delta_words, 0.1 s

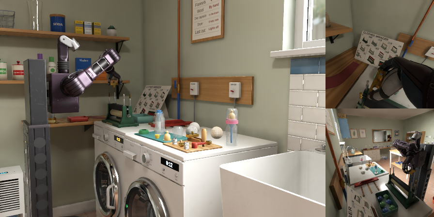R -354 22 2190, -24 88 41, 87 0 50, 57, tips 13 3 105, 18 73 105, 3 73 105, -10 68 102, -23 70 92. Base. Camera 1157, 0 9 100, 100 0 0

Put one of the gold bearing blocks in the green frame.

R up 1 near 1 tipaway 0 close 15t501517500i499490499m500493499r500500500l500500500 B500528499
